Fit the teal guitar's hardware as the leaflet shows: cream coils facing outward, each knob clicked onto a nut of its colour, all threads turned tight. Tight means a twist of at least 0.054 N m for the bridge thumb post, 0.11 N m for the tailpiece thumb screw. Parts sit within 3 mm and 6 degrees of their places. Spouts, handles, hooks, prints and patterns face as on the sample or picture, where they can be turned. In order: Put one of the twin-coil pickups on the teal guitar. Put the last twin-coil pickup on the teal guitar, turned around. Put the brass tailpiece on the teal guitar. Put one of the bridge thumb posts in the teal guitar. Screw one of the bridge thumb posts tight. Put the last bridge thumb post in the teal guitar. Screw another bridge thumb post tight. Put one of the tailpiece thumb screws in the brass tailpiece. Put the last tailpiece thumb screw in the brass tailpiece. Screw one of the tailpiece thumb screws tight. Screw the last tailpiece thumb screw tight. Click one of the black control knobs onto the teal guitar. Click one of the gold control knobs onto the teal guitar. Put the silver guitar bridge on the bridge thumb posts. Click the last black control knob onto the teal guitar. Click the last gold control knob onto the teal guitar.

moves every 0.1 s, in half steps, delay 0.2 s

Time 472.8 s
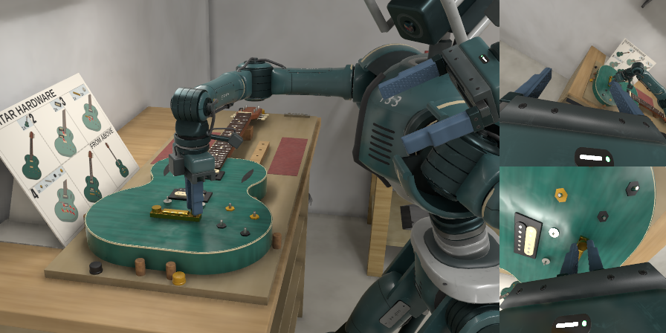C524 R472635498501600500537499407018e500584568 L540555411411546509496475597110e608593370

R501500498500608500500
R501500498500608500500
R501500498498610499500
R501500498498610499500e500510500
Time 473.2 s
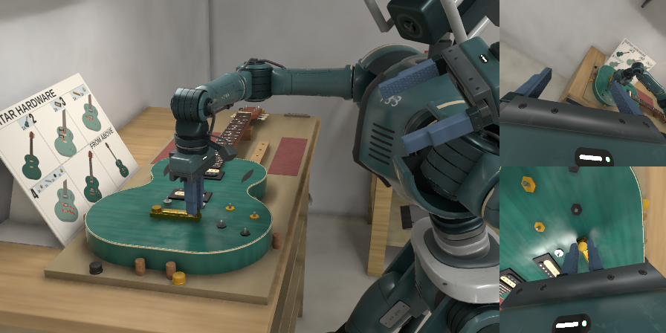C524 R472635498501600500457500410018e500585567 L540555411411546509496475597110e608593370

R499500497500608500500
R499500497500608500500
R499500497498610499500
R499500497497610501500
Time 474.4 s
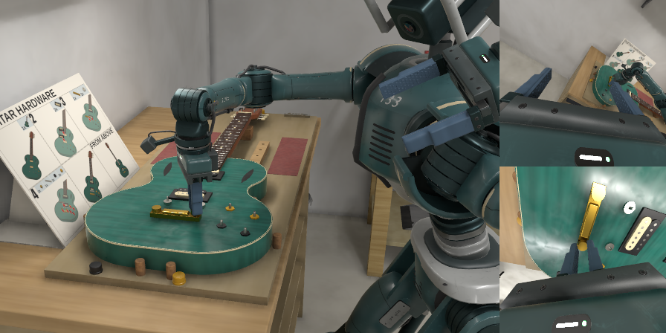C524 R472635498501600500479500598018e501589567 L540555411411546509496475597110e608593370

R496502498500608500500
R496502498500610500500
R498502499499610502500
R498502499499610502500
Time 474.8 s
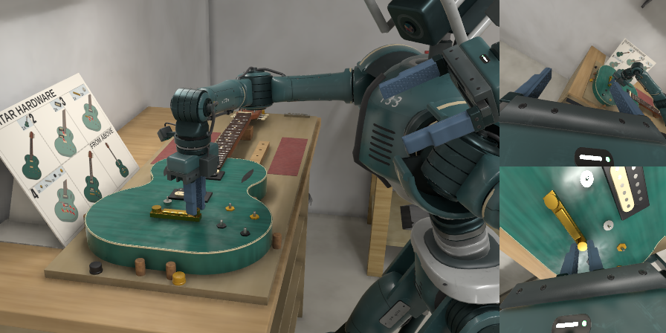C524 R472635498501600500549499587018e501590566 L540555411411546509496475597110e608593370

R497502501500606500500
R497502501500588500500
R498502499500566500500
R500502500500536500500
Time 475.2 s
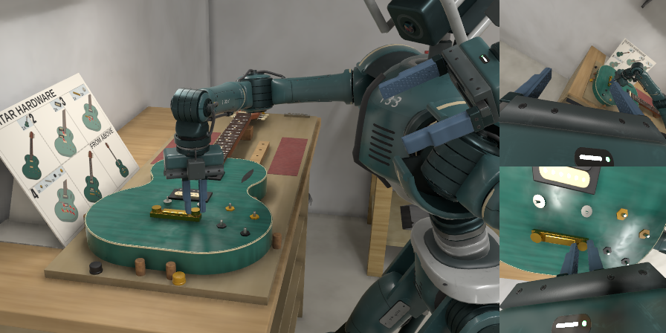C524 R472635498501600500599499516018e501591566 L540555411411546509496475597110e608593370

R500502500500512500500
hold
hold
R500502500500484500510
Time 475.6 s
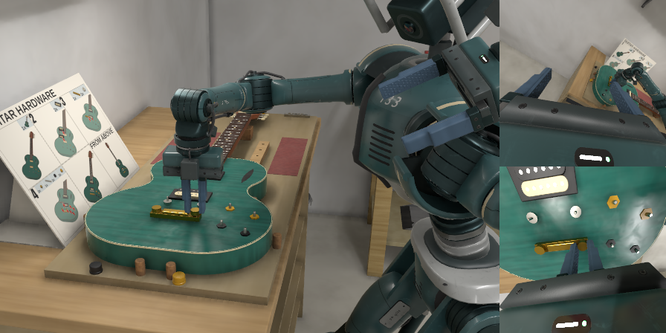C524 R472635498501600500600499493018e501592566 L540555411411546509496475597110e608593370

R500502500500464500506
R500500500500432500500
R499498502500404500500
R500500500500392500500
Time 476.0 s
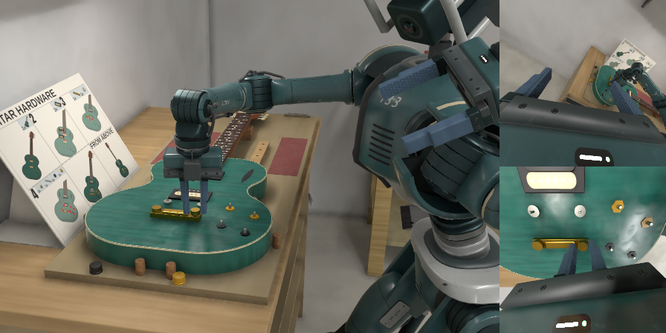C524 R472636498501600500599499512024e501592566 L540555411411546509496475597110e608593370

R498500499500392500500
R498500499500392500500
R500500500500390500500
R502500501500390500500
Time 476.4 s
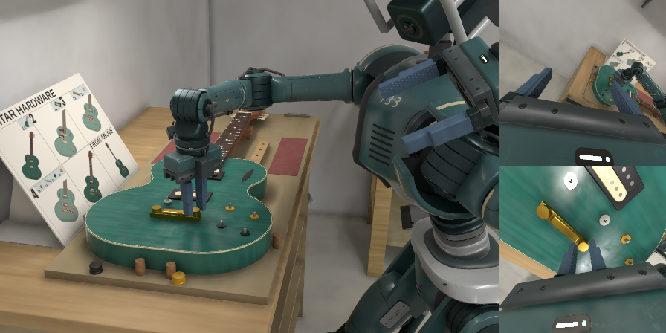C524 R472636498501600500568499573024e501590566 L540555411411546509496475597110e608593370

R500500500500390500500
R500500500500390500500
R500500500500392500500
R500500500500392500500
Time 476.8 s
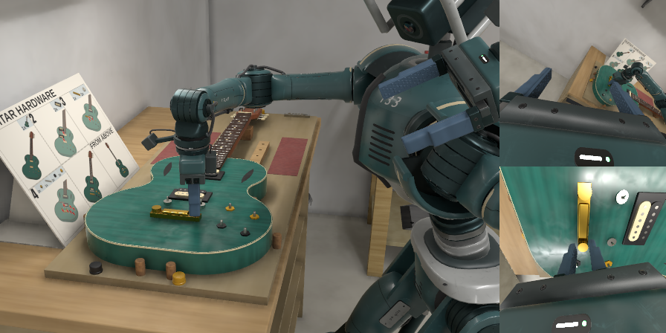C524 R472636498501600500482500598024e501589567 L540555411411546509496475597110e608593370

R500500500500390500500
R500500500500390500500
R500498500500390500500
R500498500500390500500
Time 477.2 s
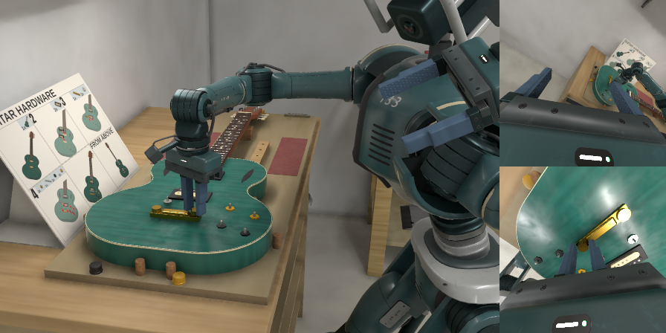C524 R472636498501600500415501553024e500587567 L540555411411546509496475597110e608593370

R500500500500392500500
R500502500500392500500
R500500500500390500500
R500500500500390500500
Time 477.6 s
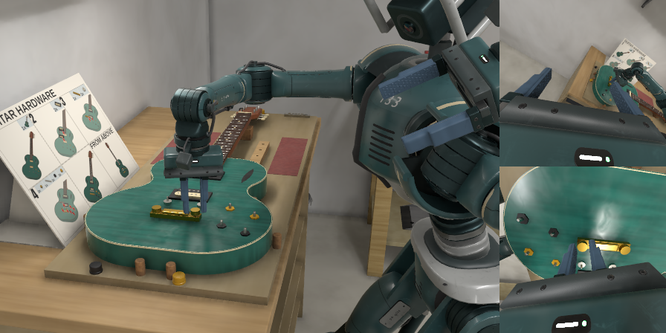C524 R472635498501600500401501484024e500586567 L540555411411546509496475597110e608593370

R500500500500390500500
R500500500500390500500
R500500500500392500500
R500500500500392500500
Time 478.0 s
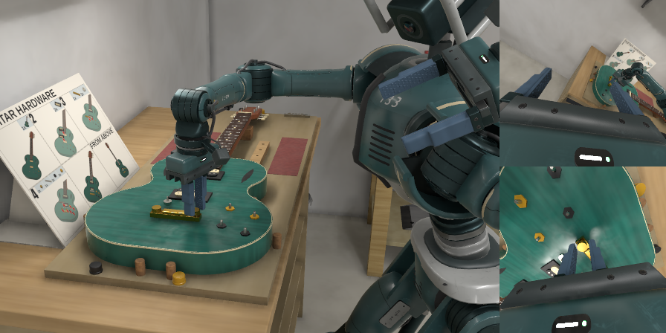C524 R472636498501600500455500411024e500586567 L540555411411546509496475597110e608593370

R500500500500390500500
R500500500500390500500
R498500499502394501500
R498500499502412501500
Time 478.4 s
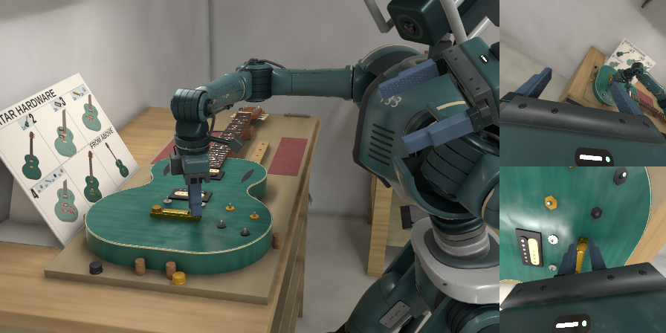C524 R472636498501600499525499403024e500585568 L540555411411546509496475597110e608593370

R500500500500434500486
R502500501500466500500
R500500500500494500500
R500500500500518500500
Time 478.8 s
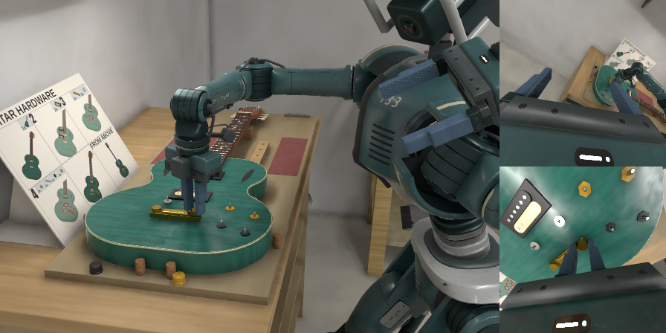C524 R472635498501600500581499442019e500584567 L540555411411546509496475597110e608593370

R500500500500536500500
R500500500500566500500
R500500500500594500500
R500500500500606500500
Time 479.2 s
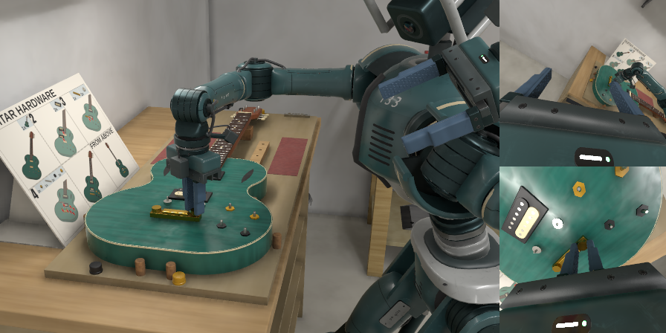C524 R472635498501600500573499432017e500584567 L540555411411546509496475597110e608593370

R502500501500610500500
R501500498500610500500
R501500498498608499500
R501500498498608499500
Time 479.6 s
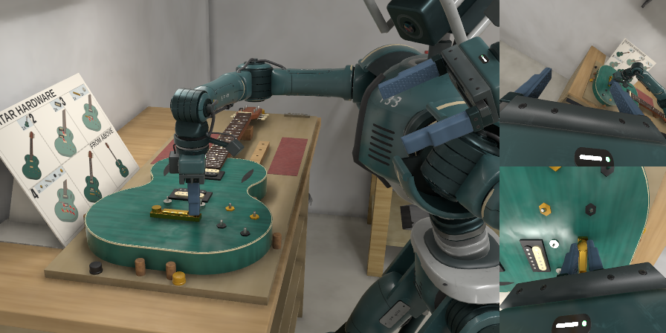C524 R472636498501600500495500400017e500585567 L540555411411546509496475597110e608593370

R501500498500610500500
R502500496500610500500
R502500496498608499500
R500500496497608501500e499510497
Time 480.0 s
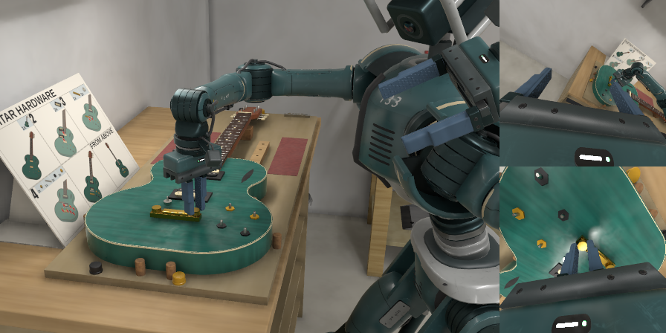C524 R472636498501600500430501428017e500585567 L540555411411546509496475597110e608593370

R500500496499610502500 Le504500502
R500500496500610500500
R500500496497608501500
R498500495497608501500
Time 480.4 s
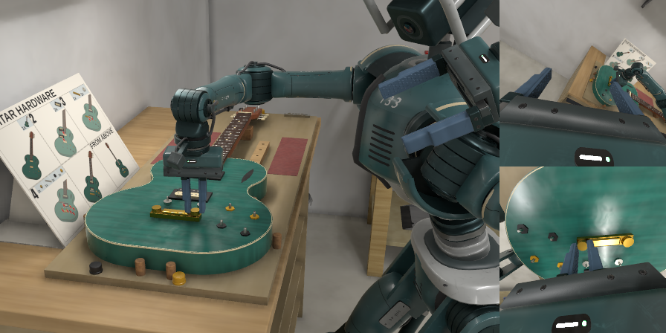C524 R472636498501600501401501513017e500587567 L540555411411546509496475597110e608593370

R497500496497610501500
R497500496499610502500e501512498
R497500496499608502500
R497500496499610502500
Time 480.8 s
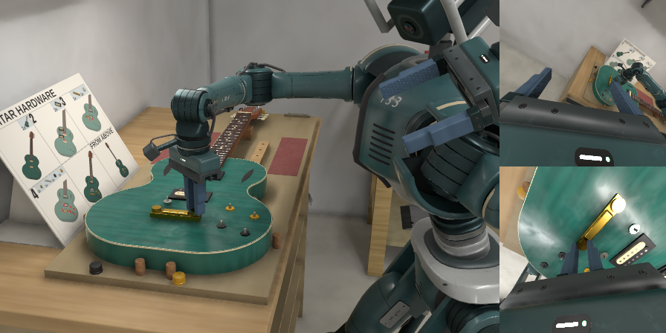C524 R472636498501600500442501582017e501587567 L540555411411546509496475597110e609593370

R496500498499610502500
R496500498500608500500
R496500498500608500500
R496500498499610502500
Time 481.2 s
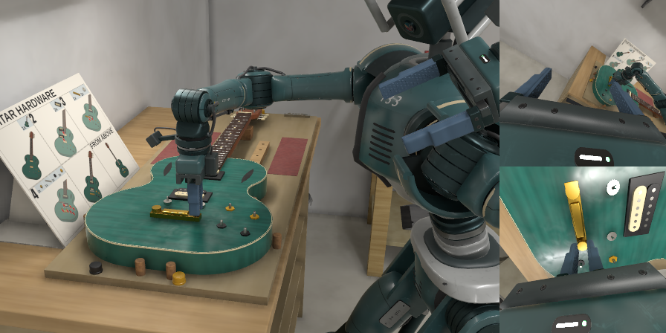C524 R472636498501600500511500599017e501589567 L540555411411546509496475597110e609593370

R496500500499610502500
R497500501500610500500
R497500501500606500500
R497500501500588500500
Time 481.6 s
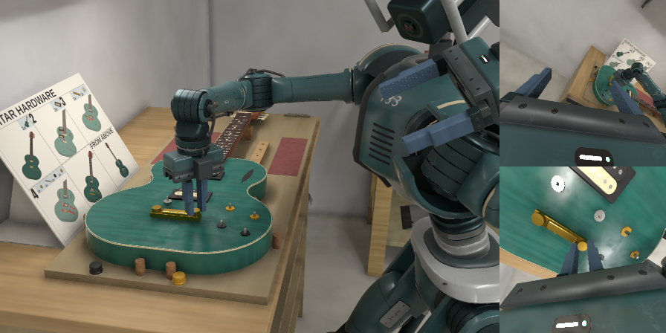C524 R472636498501600500580499560017e501591566 L540555411411546509496475597110e609593370

R497500501500566500500
R499500502500538500500
hold
hold
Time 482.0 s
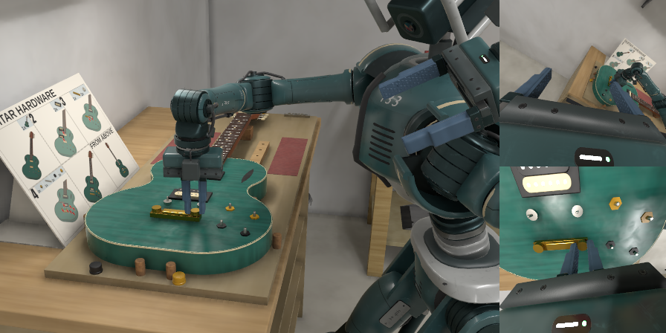C524 R472636498501600499600499494017e501592566 L540555411411546509496475597110e609593370

hold
R499500502502484501510
R499498502502464501506
R500498500500432500500
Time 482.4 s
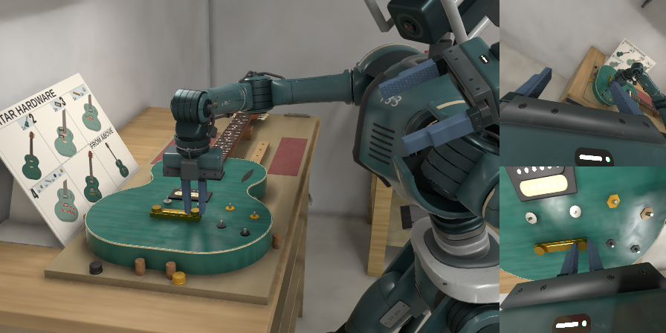C524 R472636498501600499600499492017e501592566 L540555411411546509496475597110e609593370

R501500498500404500500
R500500500500394500500
R500500500500392500500
R500500500500390500500
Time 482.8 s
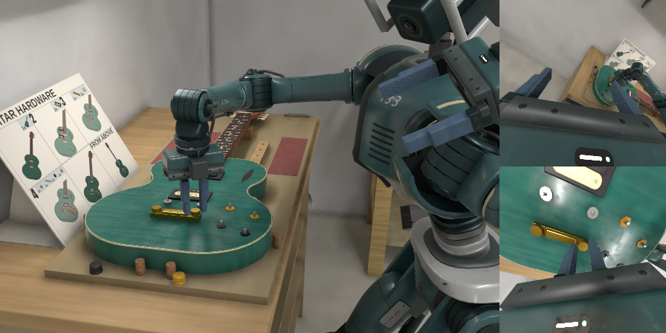C524 R472636498501600500592499539023e501591566 L540555411411546509496475597110e609593370

R500500500500390500500
R500500500500390500500
R500500500500390500500
R500500500500392500500
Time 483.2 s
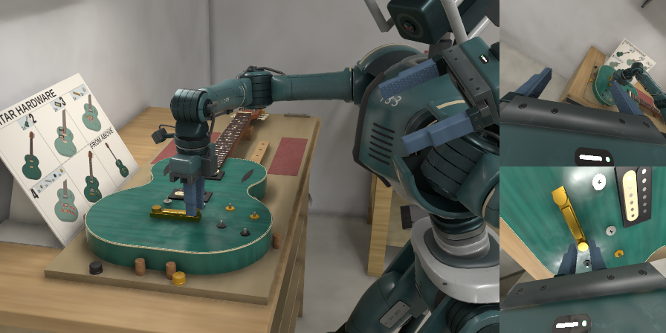C524 R472636498501600500534500594023e501589567 L540555411411546509496475597110e609593370

R500500500500392500500
R500500500500390500500
R500500500500390500500
R500500500500390500500
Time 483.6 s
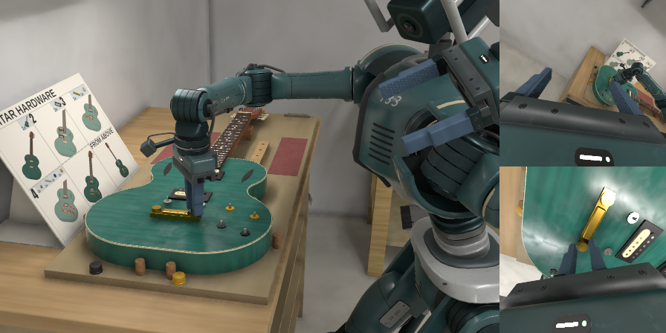C524 R472636498501600500444501583023e501588567 L540555411411546509496475597110e609593370

R500498500500390500500
R500498500500392500500
R500500500500392500500
R500502500500390500500
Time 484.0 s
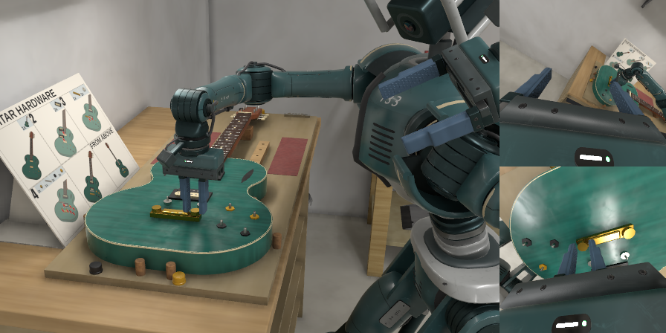C524 R472635498501600500401501515023e500587567 L540555411411546509496475597110e609593370

R501500498500390500500
R501500498500390500500
R500500500500390500500
R500500500500390500500
